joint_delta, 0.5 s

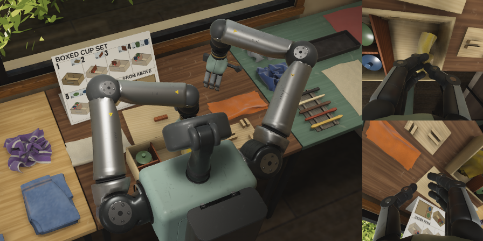R joints 142 43 -133 101 -80 34 3, 519 -321 243, 0 0 -100, -70 72 0, 22, tips 0 -21 145, 23 19 147, 0 19 146, -23 19 147. L joints 123 -7 -103 106 -60 25 -62, 360 -138 151, 1 -7 -100, 1 -100 7, 0, tips 0 11 143, 23 4 145, 0 -5 147, -23 2 145. Torso joints 613. Base. Camera -525 382 1554, 55 -30 -78, -42 -91 5

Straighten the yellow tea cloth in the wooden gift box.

R500500500500500500500501t500500500i500500500m500500500r500499501 Lt500498499i500500500m500505498r500500500 B500500500
